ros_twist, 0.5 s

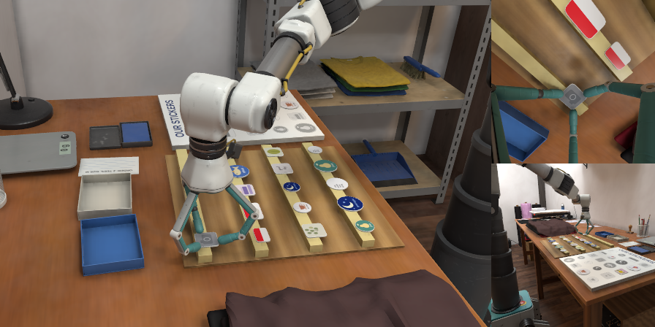R 647 72 2, 0 0 -100, -20 98 0, 39, tips 0 -26 168, 23 14 168, -22 13 168. Base. Camera 820 834 636, -26 -83 -50, -96 27 6

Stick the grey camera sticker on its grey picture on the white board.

twist: {linear: {x: -0.002, y: -0.006, z: 0.020}, angular: {x: 0.00, y: 0.00, z: 0.00}}
gripper: {position: 0.024}
thumb: {thumb_x: 0.000, thumb_y: 0.017, thumb_z: -0.008}
index: {index_x: -0.019, index_y: -0.011, index_z: -0.011}
middle: {middle_x: 0.020, middle_y: -0.013, middle_z: -0.009}
cmd_vel: {linear: {x: 0.000, y: 0.000}, angular: {z: 0.000}}
